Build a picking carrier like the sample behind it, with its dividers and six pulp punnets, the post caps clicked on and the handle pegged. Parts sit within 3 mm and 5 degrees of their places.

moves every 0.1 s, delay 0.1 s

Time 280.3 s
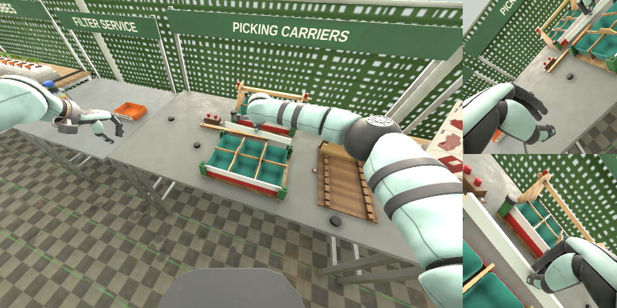C548 R530614387504600503528496596001t513531604i517546606m503545606e572555310 L412584343500600500467500406018t513476605i518445605m503446605e372542255 E500542

R500503498500498497500
R500504498499497497500
R500504498499497497500
R501504498500499498500
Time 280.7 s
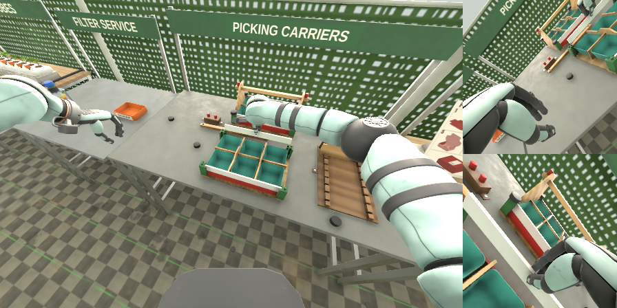C548 R530616387509600502524496597001t513531604i517546606m503545606e571556310 L412584343500600500467500406018t513476605i518445605m503446605e372542255 E500542

R501505498
R501505499
R501504499
R499502499
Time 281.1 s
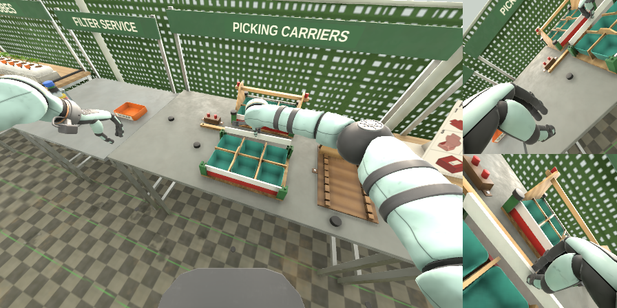C548 R530619387510600502525495597001t513531604i517546606m503545606e570558309 L412584343500600500467500406018t513476605i518445605m503446605e372542255 E500542

R498501500
R499501499501500501500
R501502498501500502500
R502503498501500503500
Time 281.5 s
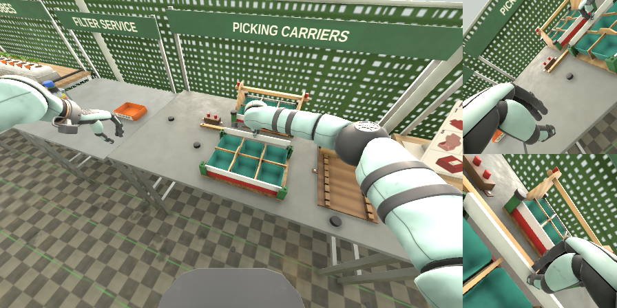C548 R529620387508600503525495597001t513531604i517546606m503545606e570559309 L412584343500600500467500406018t513476605i518445605m503446605e372542255 E500542

R502503499501500503500
R502502499
R502501498
R502499498
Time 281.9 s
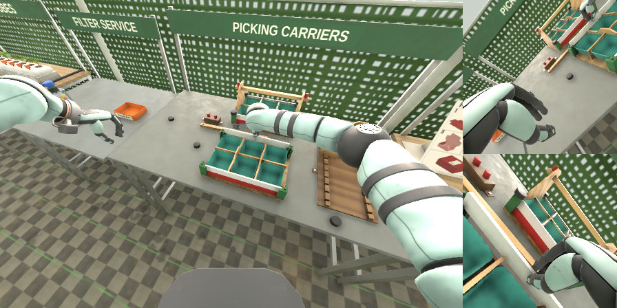C548 R529622387506600504525495597001t513531604i517546606m503545606e571560309 L412584343500600500467500406018t513476605i518445605m503446605e372542255 E500542

hold
hold
R501502499
R501505499
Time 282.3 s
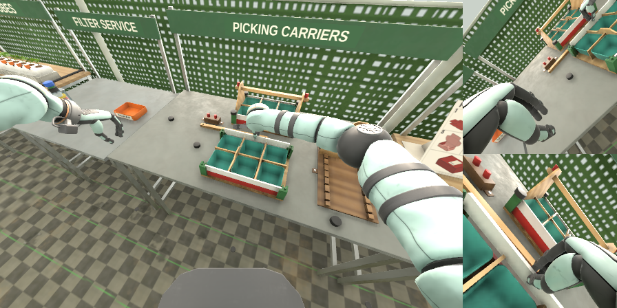C548 R530623387506600504525495597001t513531604i517546606m503545606e571560309 L412584343500600500467500406018t513476605i518445605m503446605e372542255 E500542

R501507498
R501506498
R501503499
hold
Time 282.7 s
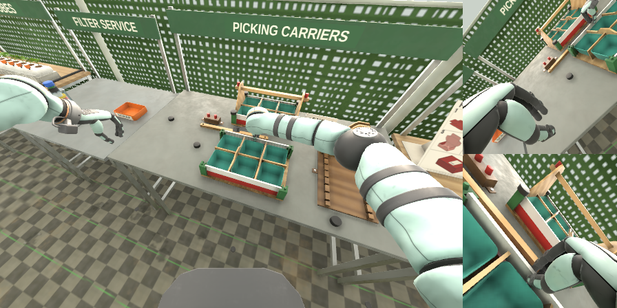C548 R530626387506600504525495597001t513531604i517546606m503545606e570562309 L412584343500600500467500406018t513476605i518445605m503446605e372542255 E500542

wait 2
Rt501506498i500496499m500498499
R501497498t500501500i500499500m500499500
Rt500499500i500501500m500501500
R501497499t500498500i500502500m500502500
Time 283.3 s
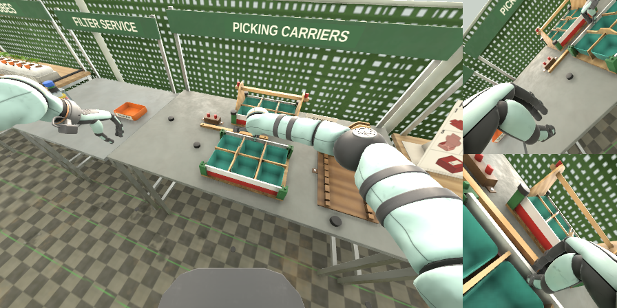C548 R530626387506600504525495597003t513530605i517546606m503545606e570562309 L412584343500600500467500406018t513476605i518445605m503446605e372542255 E500542

R502497499t500498500m500503500
R501497499t500498500i500503500m500503500
R501497499t500495500i500506500m500507500
R501497498t500497500
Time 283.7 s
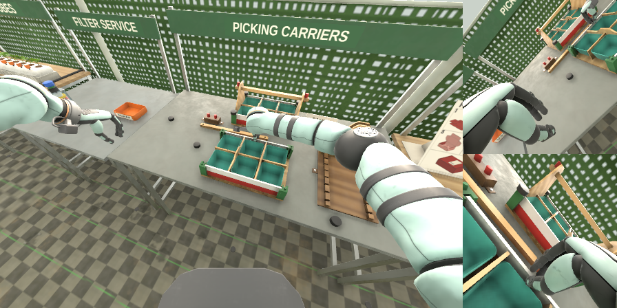C548 R530625387506600504525495597008t513528605i517549606m503549606e570562309 L412584343500600500467500406018t513476605i518445605m503446605e372542255 E500542

Rm500504500
Ri500501500
Ri500500499
hold
R501497499
R501491499e497493501
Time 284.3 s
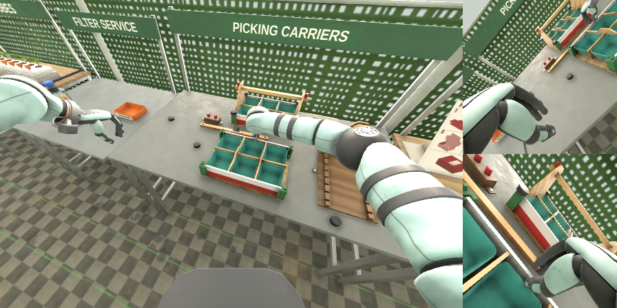C548 R530625387506600504525495597015t513525605i517553605m503553606e571561309 L412584343500600500467500406018t513476605i518445605m503446605e372542255 E500542

R502483498
R508476497
R517472496
R531476495501501500500
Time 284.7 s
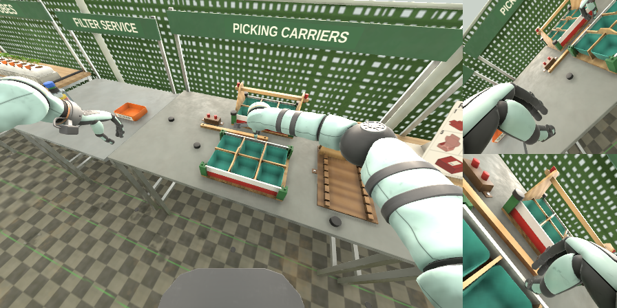C548 R532617387506600504525495597015t513525605i517553605m503553606e576555309 L412585343500600500467500406018t513476605i518445605m503446605e372542255 E500542

R544482493502502500500
R549484492502501500500
R550485492502501500500
R550485492502501500500e536488483
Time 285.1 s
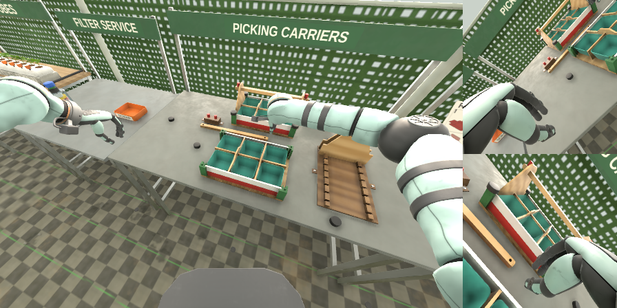C548 R551609384506600507526492596015t513525605i517553605m503553606e594551303 L412585343500600500467500406018t513476605i518445605m503446605e372542255 E500542

R549484492502501500500
R549484492502502500500
R550484492
R550485491501501500500
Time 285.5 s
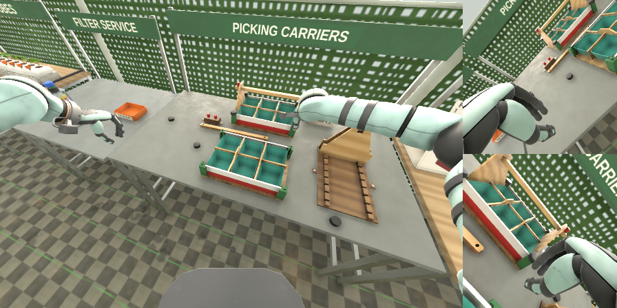C548 R573603382506599510528488595015t513525605i517553605m503553606e609546294 L412584343500600500467500406018t513476605i518445605m503446605e372542255 E500542

R549485492502501500500
R549485492503501500500
R549485492502502500500e518490479
R549484492502502500500e515490481
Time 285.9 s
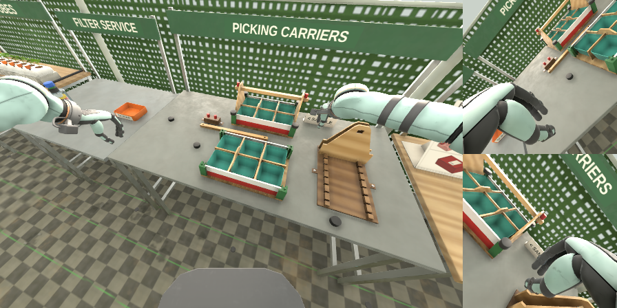C548 R595597378506599513530486594015t513525605i517553605m503553606e619542283 L412584343500600500467500406018t513476605i518445605m503446605e371542255 E500542

R549484492502501500500e514494481
R549485492502501500500e512494482
R549485492502501500500
R543489493502501499500
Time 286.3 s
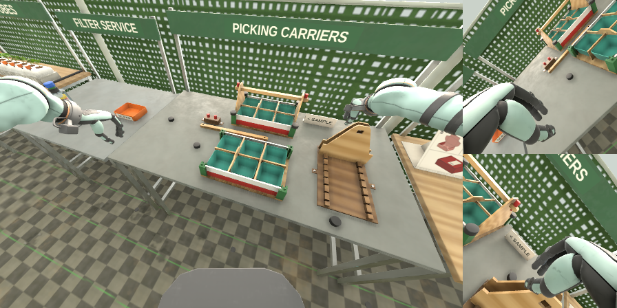C548 R617590376506599516532483593015t513525605i517553605m503553606e625538274 L412585343500600500467500406018t513476605i518445605m503446605e371542255 E500542

R534494494502501499500
R521505496
R509516498501501500500
R503517499
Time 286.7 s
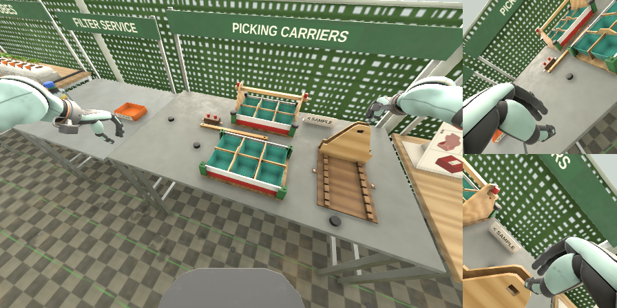C548 R630592374507598518533481592015t513525605i517553605m503553606e627540272 L412584344500600500467500406018t513476605i518445605m503446605e371542255 E500542

R500514499
R499512498
R500510498
R500505499
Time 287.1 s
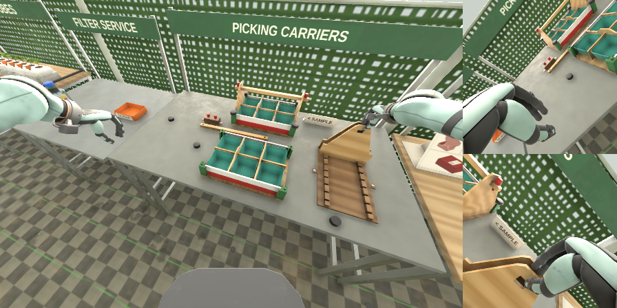C548 R630598374507598518533480592015t513525605i517553605m503553606e627542272 L412584343500600500467500406018t513476605i518445605m503446605e371542255 E500542

hold
hold
hold
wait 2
R498498499
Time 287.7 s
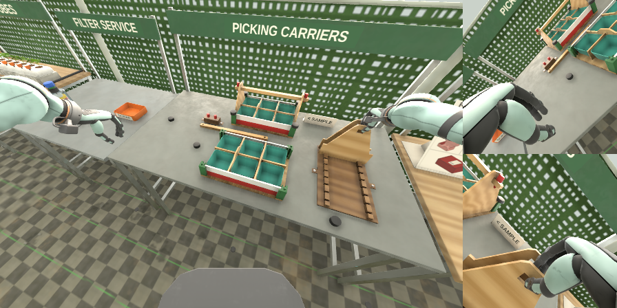C548 R630599374507598518533480592015t513525605i517553605m503553606e627542272 L412584343500600500467500406018t513476605i518445605m503446605e371542255 E500542

hold
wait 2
Rt500506500i500496500m501494499
hold
Ri500496500m500494500
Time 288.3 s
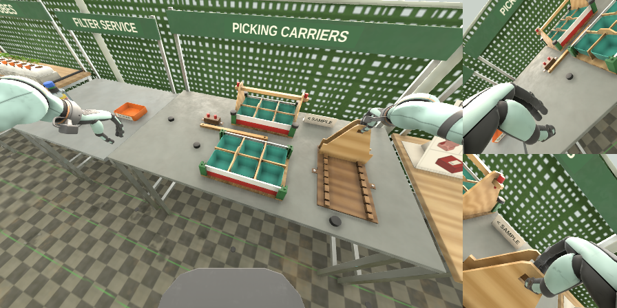C548 R630599374507598518533480592011t513528605i517551605m503551605e627542272 L412584343500600500467500406018t513476605i518445605m503446605e371542255 E500542

Rt500505500i500495500m500495500
Rt500505500i500495500m500495500
Rt500500499i500495500m500500499
Rt500504498i500498499m500498498
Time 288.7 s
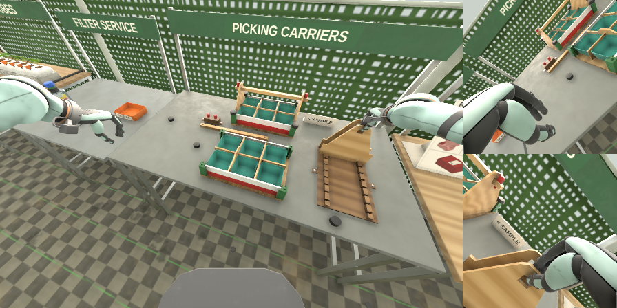C548 R630599374507598518533480592003t513531605i518547606m504547606e627542272 L412584343500600500467500406018t513476605i518445605m503446605e371542255 E500542

Rt500510496i500496498m500496498
Rt501516495i500494497m500495498
Rt501516495i499492497m500494498
hold
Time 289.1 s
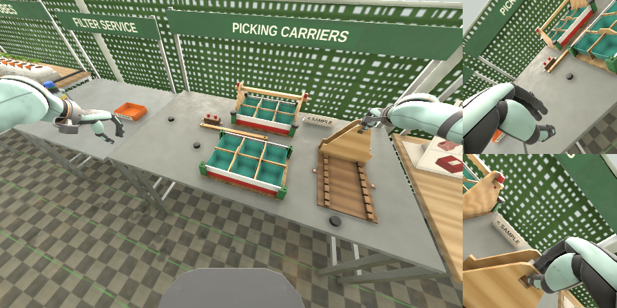C548 R630599374507598518533480592002t513532604i518546605m503547605e627542272 L412584343500600500467500406018t513476605i518445605m503446605e371542255 E500542

Rt501514495
Ri500491496
hold
hold
Rt502513495i499493497
hold
Rt503513495
hold
hold
Rt502513495
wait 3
R500490499
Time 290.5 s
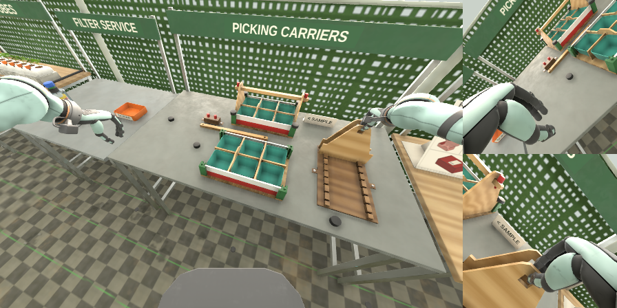C548 R630599374507598518533480592001t513533604i517547605m503547606e627542272 L412584343500600500467500406018t513476605i518445605m503446605e371542255 E500542

R500482499
R499475498
R499468498
R499458499
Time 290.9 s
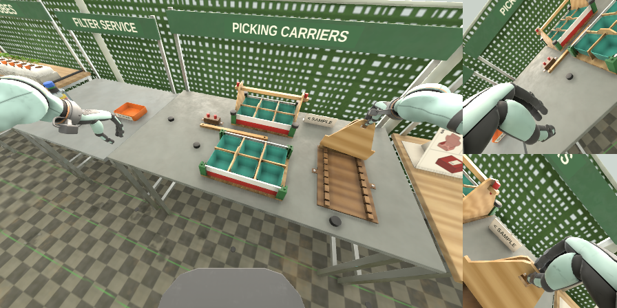C548 R629589374507598518533480592001t514533604i517547605m503545605e627539271 L412584343500600500467500406018t513476605i518445605m503446605e371542255 E500542

R500450499
R499449499e496482499
R494455499500498500500
R481470498500494500500
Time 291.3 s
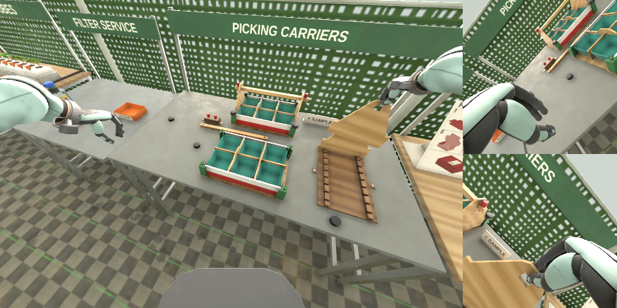C548 R628568374507598518532480593001t514533604i517547605m503545605e626532270 L412584344500600500467500406018t513476605i518445605m503446605e371542255 E500542

R466485498500489500500
R456495499499486499500
R449498499499484500500
R446500499500482500500
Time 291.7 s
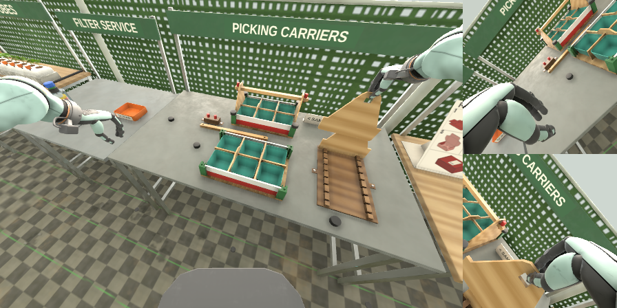C548 R610565374504598518512481597001t514533604i517547605m503545605e625531271 L412584344500600500467500406018t513476605i518445605m503446605e371542255 E500542

R445500499500482500500
R446500498500483500500
R446500498500483500500
R446499499500482500500e488501518
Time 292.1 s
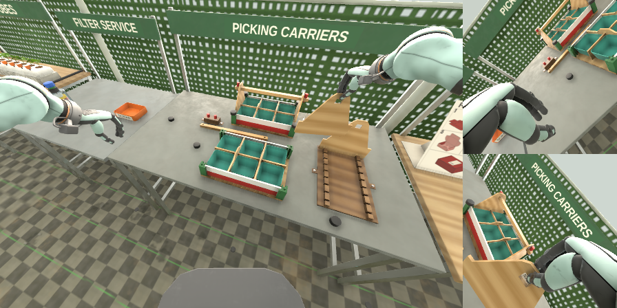C548 R585566374500598519486481597001t514533604i517547605m503545605e623532276 L412584343500600500467500406018t513476605i518445605m503446605e371542255 E500542

R446499499500482500500e486501520
R446500498500483500500e484502521
R447500498500483499500
R447500499500483499500
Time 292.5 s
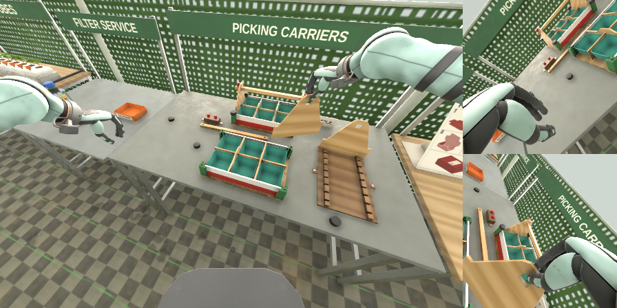C548 R561567373496598518460482590001t514533604i517547605m503545605e616532285 L412584343500600500467500406018t513476605i518445605m503446605e372542255 E500542

R447499499500483500500
R447500498500482500500
R447500498500482500500
R447499498501483500500
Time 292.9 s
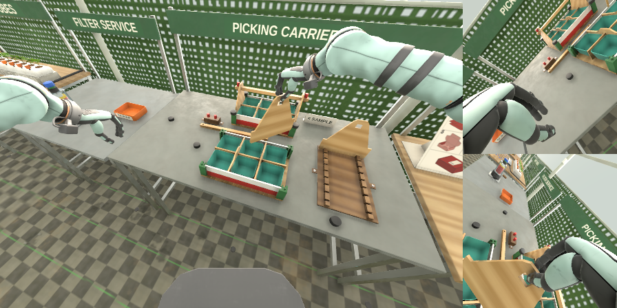C548 R537567373492598516437483576001t514533604i517547605m503545605e605535295 L412584343500600500467500406018t513476605i518445605m503446605e372542255 E500542

R446499498501483500500
R446500499501483500500
R447500499501483500500e460507520
R448500498500483500500e455506519
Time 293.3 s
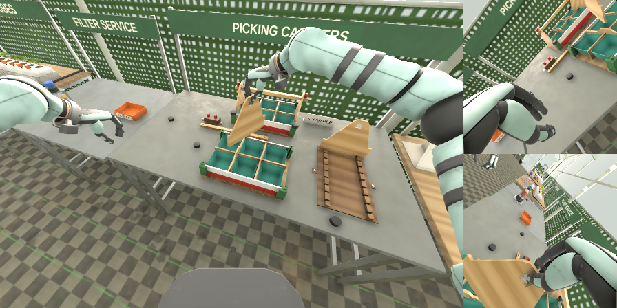C548 R512568373489598514419483556001t514533604i517547605m503545605e589538305 L412585343500600500467500406018t513476605i518445605m503446605e372542255 E500542

R448499498501483500500e453508516
R448500498501483500500e448509513
R450501499501484500500e445508509
R462507499501488500500
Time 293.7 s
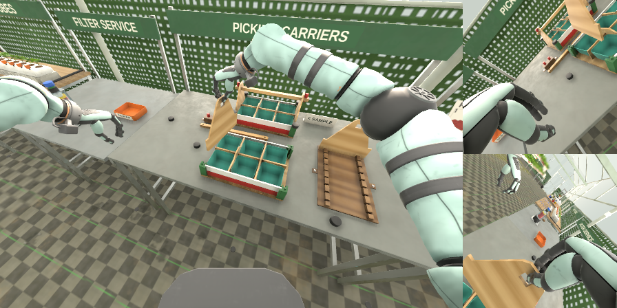C548 R489569373486598511407484533001t514533604i517547605m503545605e567541310 L412584343500600500467500406018t513476605i518445605m503446605e372542255 E500542

R475515498501492500500
R489518498501496501500
R499516498
R502508498
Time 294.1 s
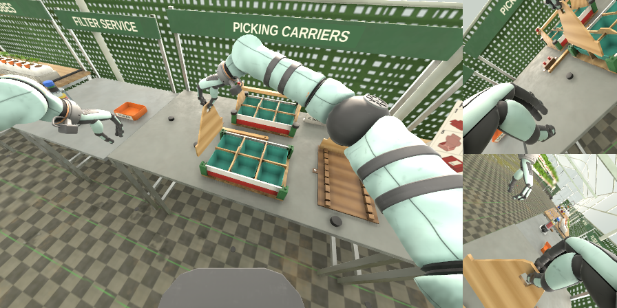C548 R481576372485598510405483525001t514533604i517547605m503545605e560546310 L412584343500600500467500406018t513476605i518445605m503446605e372542255 E500542

hold
hold
hold
hold
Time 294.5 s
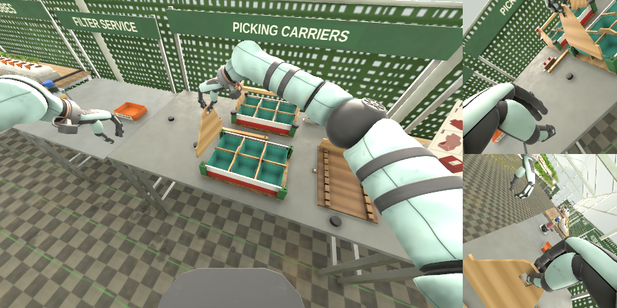C548 R481577372485598511405483525001t514533604i517547605m503545605e560547311 L412584343500600500467500406018t513476605i518445605m503446605e372542255 E500542

hold
R504498498
hold
hold
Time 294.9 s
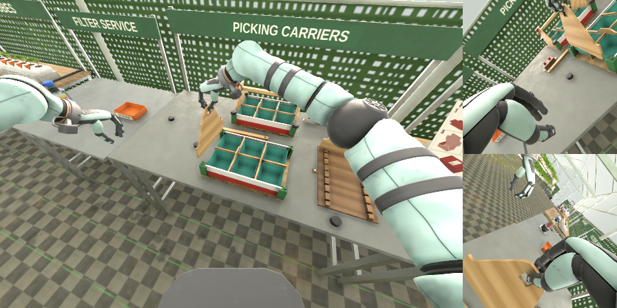C548 R482577372485598511405483525001t514533604i517547605m503545605e560547310 L412584343500600500467500406018t513476605i518445605m503446605e372542255 E500542

hold
R501498498501496498500
R501499497501493497500
R501499497501493497500
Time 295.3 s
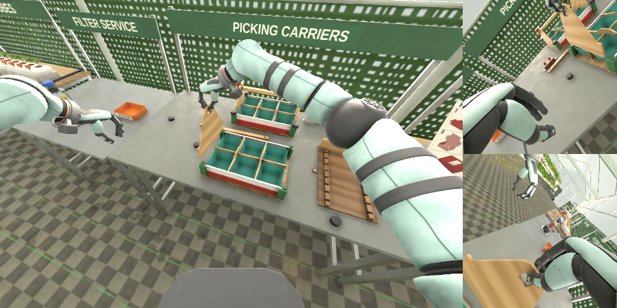C548 R482577372487599511403485520001t514533604i517547605m503545605e558547310 L412584343500600500467500406018t513476605i518445605m503446605e372542255 E500542

R501498497502493497500
hold
hold
hold
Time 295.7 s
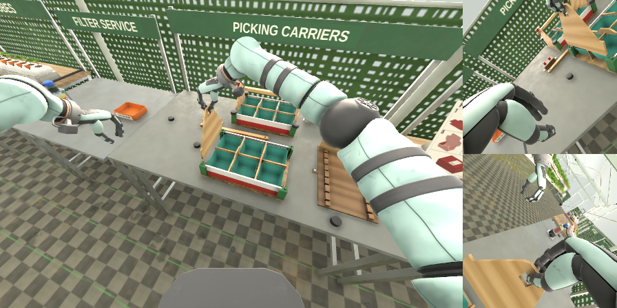C548 R482577372489599511402487514001t514533604i517547605m503545605e556546310 L412584343500600500467500406018t513476605i518445605m503446605e372542255 E500542

R502503498501499499500
R503507497502499499500
R502507497
R502505498
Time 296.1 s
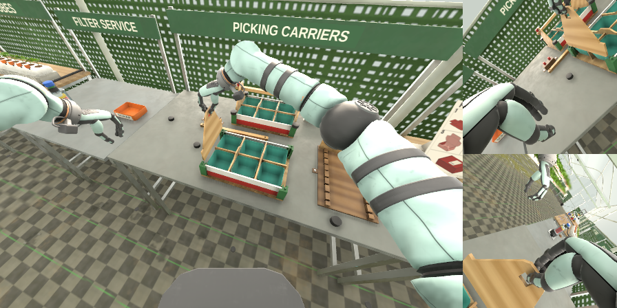C548 R482580371490599513402488513001t514533604i517547605m503545605e558548310 L412584343500600500467500406018t513476605i518445605m503446605e372542255 E500542

R501504498
R501503498
R499502499
R498501498501500500500
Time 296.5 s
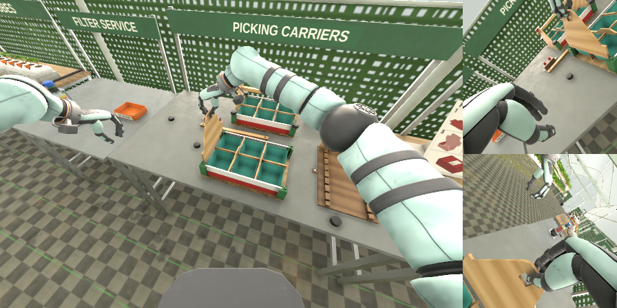C548 R482582372490599513402488513001t514533604i517547605m503545605e557549310 L412584343500600500467500406018t513476605i518445605m503446605e372542255 E500542

R499500497
R501501496502500500500
R502501497
R503501498500500500500
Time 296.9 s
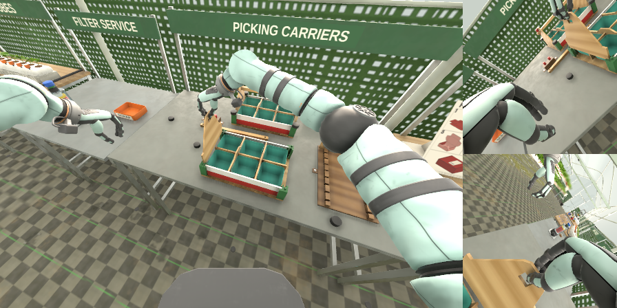C548 R481584371490598515401488512001t514533604i517547605m503545605e558550310 L412584343500600500467500406018t513476605i518445605m503446605e372542255 E500542

R503501500498500500500
R503501502497500501500
R503500504497500501500
R504501504496500501500
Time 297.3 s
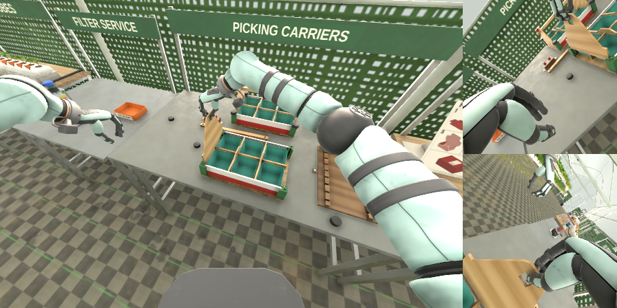C548 R482585372489599511402488513001t514533604i517547605m503545605e556551310 L412584343500600500467500406018t513476605i518445605m503446605e372542255 E500542

R504501504497500501500
R504501503498500501500
R503499500498500501500
hold
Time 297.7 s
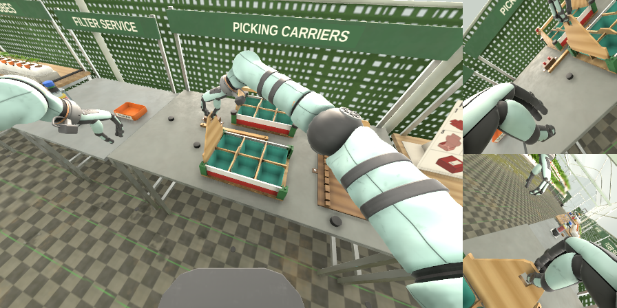C548 R483586374488599506402487513001t514533604i517547605m503545605e551551310 L412584343500600500467500406018t513476605i518445605m503446605e372542255 E500542

R501498498
hold
hold
R502505498
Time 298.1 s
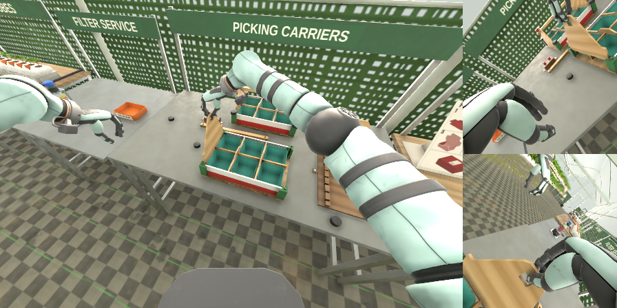C548 R483586374488599506402487513001t514533604i517547605m503545605e551551310 L412584343500600500467500406018t513476605i518445605m503446605e372542255 E500542

R502512498
R501516498
R501518498
R501517497500500499500
